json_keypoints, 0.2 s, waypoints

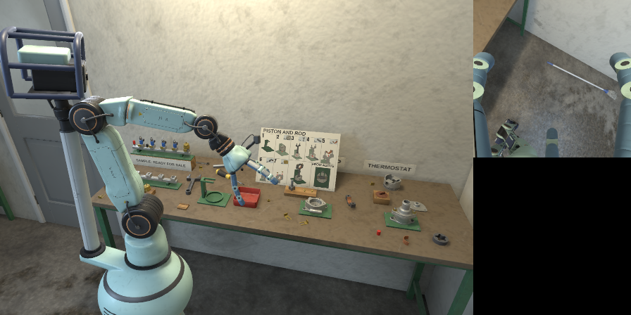R 103 -384 415, 3 -68 -73, -100 -5 1, 142, tips 0 -82 147, 71 41 147, -71 41 147. Base. Camera -726 -640 996, 81 33 -49, 36 -93 -3
{"arm": {"points": [98.6, -302.7, 503.2, 183.4, -380.0, 415.0, 21.6, -388.8, 416.0], "thumb": [0.0, -81.8, 146.7], "index": [70.7, 40.7, 146.8], "middle": [-70.7, 40.7, 146.8]}, "base": [0.0, 0.0, 0.000]}

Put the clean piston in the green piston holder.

{"arm": {"points": [113.8, -312.8, 502.6, 188.6, -376.3, 402.8, 44.9, -386.9, 405.9], "thumb": [0.0, -69.8, 146.7], "index": [60.7, 34.7, 146.8], "middle": [-60.7, 34.7, 146.8]}}
